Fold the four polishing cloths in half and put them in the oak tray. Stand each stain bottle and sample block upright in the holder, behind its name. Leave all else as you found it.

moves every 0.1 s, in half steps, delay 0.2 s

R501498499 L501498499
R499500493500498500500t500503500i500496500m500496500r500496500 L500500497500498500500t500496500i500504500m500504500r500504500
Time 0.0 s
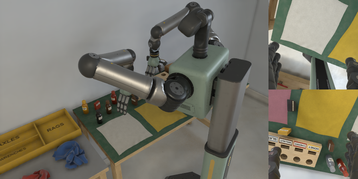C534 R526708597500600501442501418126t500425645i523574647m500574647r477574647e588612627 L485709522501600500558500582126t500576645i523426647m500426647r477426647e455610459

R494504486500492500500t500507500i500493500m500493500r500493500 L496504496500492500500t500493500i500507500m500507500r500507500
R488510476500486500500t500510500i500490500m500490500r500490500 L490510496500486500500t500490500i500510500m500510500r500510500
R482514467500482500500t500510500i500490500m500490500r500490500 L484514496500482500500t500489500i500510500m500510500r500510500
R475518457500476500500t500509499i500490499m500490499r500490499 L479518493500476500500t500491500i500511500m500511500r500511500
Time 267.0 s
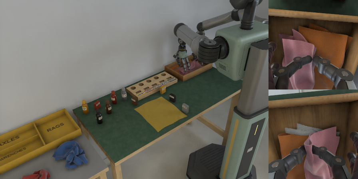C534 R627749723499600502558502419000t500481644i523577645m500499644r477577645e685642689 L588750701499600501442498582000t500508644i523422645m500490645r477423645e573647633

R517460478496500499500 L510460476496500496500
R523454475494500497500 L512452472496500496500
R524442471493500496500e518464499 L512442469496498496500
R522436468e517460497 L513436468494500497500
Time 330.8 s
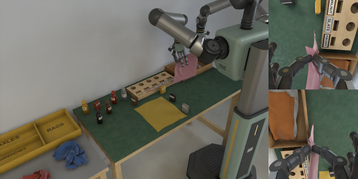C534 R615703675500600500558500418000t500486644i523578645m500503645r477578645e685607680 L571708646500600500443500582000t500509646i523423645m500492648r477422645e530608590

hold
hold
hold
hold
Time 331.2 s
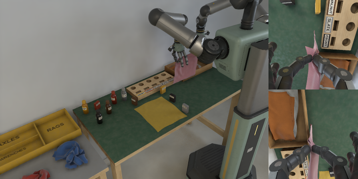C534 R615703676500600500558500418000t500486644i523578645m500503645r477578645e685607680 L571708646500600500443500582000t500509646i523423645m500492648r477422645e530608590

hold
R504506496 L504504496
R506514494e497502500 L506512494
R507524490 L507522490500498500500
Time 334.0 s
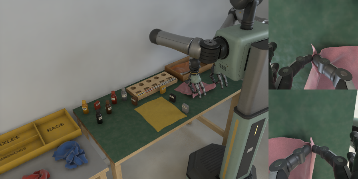C534 R644753634506600492557490419000t500486644i523578645m500503645r477578645e679641687 L598754607506599492442510581000t500509646i523423645m500492648r477422645e531644606

R503500497
hold
hold
hold
R501502499499500499500 L501502499497500500500
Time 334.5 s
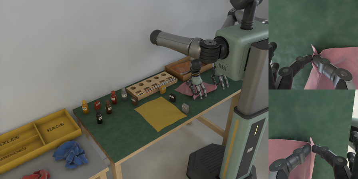C534 R645754632506600492557490419000t500486644i523578645m500503645r477578645e678643687 L599755606506599492442510581000t500509646i523423645m500492648r477422645e532646607

R501506499497500497500 L501506496494502497500
R501512499494500497500 L501508496494502494500
R501514499493500496500 L500510497494500494500
R501514499493500496500 L503512497493500496500
R500514497493498496500 L503512497493500496500
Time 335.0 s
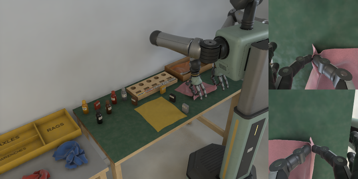C534 R645756632507599489557487419000t500486644i523578645m500503645r477578645e679644687 L599756605508599489443514581000t500509646i523423645m500492648r477422645e531647606

R501514499493498496500 L500514500493500496500
R499514501496500496500 L496514504
R496512507 L493512510499500499500
R491510511 L491512514
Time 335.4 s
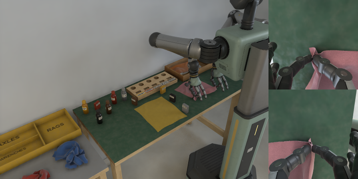C534 R646759632511598484557481420000t500486644i523578645m500503645r477578645e679647687 L599759605512598484444520580000t500509646i523423645m500492648r477422645e530649605

R493508510 L491508511
R494506508 L494506508
hold
R503502500500500500500
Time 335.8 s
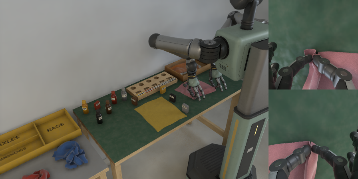C534 R644762634512598483556479420000t500486644i523578645m500503645r477578645e679649687 L597762608512598483444521580000t500509646i523423645m500492648r477422645e529651604

hold
hold
hold
Rm500490495
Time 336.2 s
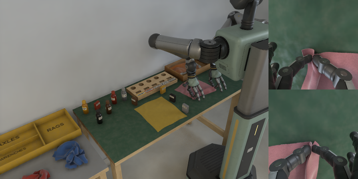C534 R644762635512598483556479420000t500486644i523578645m500503645r477578645e679649687 L597762608512598483444521580000t500509646i523423645m500492648r477422645e529651604

Rt500502499i500506497m500497498r500507497 Lt500496497i500493497m500509494r500494497
Rt500493500i500514492m500512500r500514492 Lt500509499i500486492m500494498r500483491
Rt500487501i500519489m500521501r500523485 Lt500518499i500480487m500484498r500484491
Rt500486501i500516489m500522501r500518488 Lt500520500i500484489m500482500r500485490
Rt500490501i500512491m500515501r500512491 Lt500514500m500486500
Rt500495500i500504496m500506500 Lt500507500i500495496r500494495
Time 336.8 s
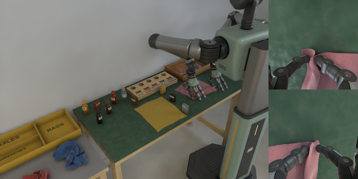C534 R644762635512598483556479420020t500479645i523594636m500516646r477595635e679649687 L597763608512598483444521580017t500518645i523407636m500483646r477406637e529651604

Ri500506494 Li500496497m500498500r500496496
Ri500503497 Lr500496496
hold
Li500499499
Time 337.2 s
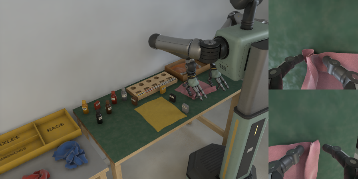C534 R644762635512598483556479420036t500473645i523601630m500526646r477602629e679649687 L597763608512598483444521580037t500528645i523399630m500474646r477402633e529651604

hold
R500498500e493492499
R501494499e493490499 L501496499
R500488497501500501500e500494500 L501490499501500501500
R500482497e506490503 L501482499503500503500
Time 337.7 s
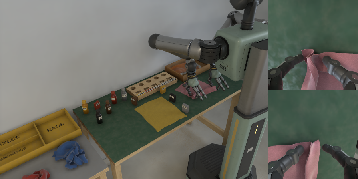C534 R644762635512598483557479420036t500472645i523602629m500526646r477602630e678648687 L597763608512598483444521580037t500528645i523397629m500474647r477402633e529651604

R503478497503500503500e506482503 L501476499503500503500
R503472500 L501472499503500503500
R501470499506500503500 L501472499504500504500
R500472497506500503500 L501474499504500504500
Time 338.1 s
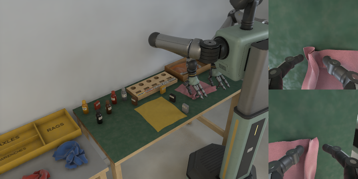C534 R643758635511598485557481420036t500472645i523602629m500526646r477602630e679645687 L597758609511598485443519580037t500528645i523397629m500474647r477402633e529648604

R500472497503500503500 L503472500504500501500
R501478499501500501500 L501478499503500503500
R501484499501500501500 L501484499
R501490499501500501500
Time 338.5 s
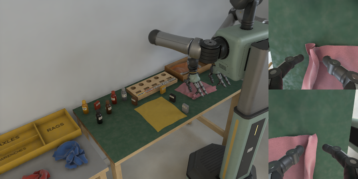C534 R643752635509599487557485419036t500472645i523602629m500526646r477602630e679641687 L597753609509599488443515581037t500528645i523397629m500474647r477402633e529644604

hold
hold
hold
R503502492501500501500t500496500m500504500 L509500494503500500500t500504500m500497500
R507502485504500501500t500493500m500507500 L516500490504500501500t500507500m500493500
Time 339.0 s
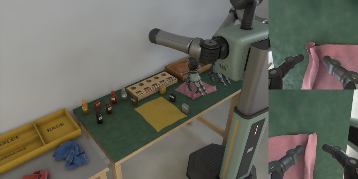C534 R643750635508599488557486419036t500472645i523602629m500526646r477602630e680639687 L597751609508599488443514581037t500528645i523397629m500474647r477402633e530643605

R512504475506500503500 L526502486506500503500e522506526
R514506466507500504500 L534506483506500503500m500496500e529510536
R517508461506500506500 L537508481507500504500e536516540
R516512462506500506500 L537512481507500504500e541524539
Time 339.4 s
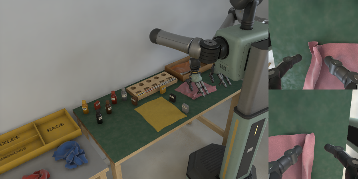C534 R644751632507599491557489419046t500467645i523602629m500531646r477602630e678640687 L600752607507599491443512581047t500533645i523397629m500469647r477402633e532644608

R513526470506500503500 L527524485e531528529
R507532485 L517532492503500503500e518530516
R501534493 L507534496e508532509
R500532497 L503532497e500528500
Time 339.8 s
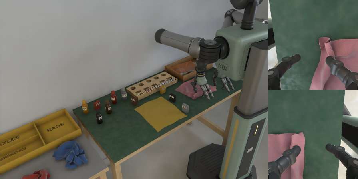C534 R647755625503600496558494419050t500466645i523602629m500533646r477602630e671645685 L607755604504600495442507581050t500534645i523397629m500467647r477402633e540648616

R503528497 L500528497e493524496
R500512500 L500512500e493510496
R501506499 L501506499e494506497
Le499502499
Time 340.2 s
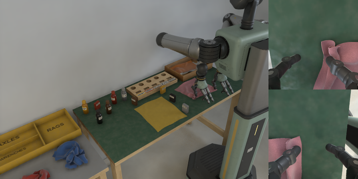C534 R648762624504600496558494419050t500466645i523602629m500533646r477602630e670651684 L608763603503600495442506581050t500534645i523397629m500467647r477402633e542655617

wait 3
R501500499 L501500499
hold
R501500499
R501502499 L500500497
hold
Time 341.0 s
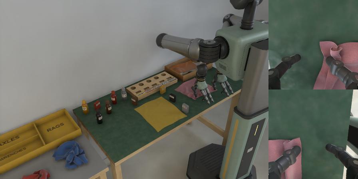C534 R648763624504600496558494419050t500466645i523602629m500533646r477602630e670652684 L608764603503600495442506581050t500534645i523397629m500467647r477402633e542656616

L501500499
L501500499t500501500
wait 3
L501500499
R501500499
R501502499
L501500499
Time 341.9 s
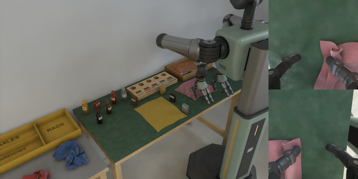C534 R648763624503600496558494419050t500466645i523602629m500533646r477602630e670653684 L608764603503600495442506581050t500535645i523397629m500467647r477402633e542656616

R503502497 L503502497
R504502493 L506500492
R510502487500500500500 L510500485
R514500480 L516500479
R517500478 L519498476
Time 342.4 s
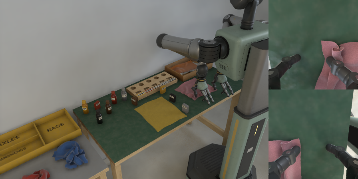C534 R648764624503600496558495419051t500464645i523602629m500533646r477602630e670653684 L609764602503600496442506582050t500535645i523397629m500467647r477402633e542656617

R517500478 L517500475t500498500
R517500478 L517500475
R517500478t500503500 L517498475
R516500479 L519500476t500497500
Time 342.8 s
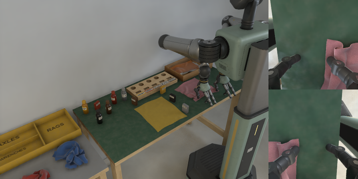C534 R651764620503600496558495419052t500463645i523602629m500533646r477602630e668655683 L612764598503600496442505581052t500537645i523397629m500467647r477402633e546659619

R517500478 L517500475
R514500480t500503500 L516498476t500497500
R511500483 L513500482
R509500489 L510500487
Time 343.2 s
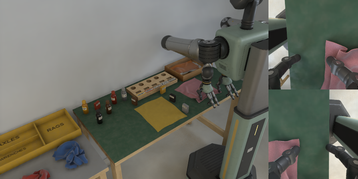C534 R654764616503600496558495419051t500464645i523602629m500533646r477602630e666657682 L616764593503600495442505581051t500536645i523397629m500467647r477402633e551662622

hold
R503500497
hold
hold
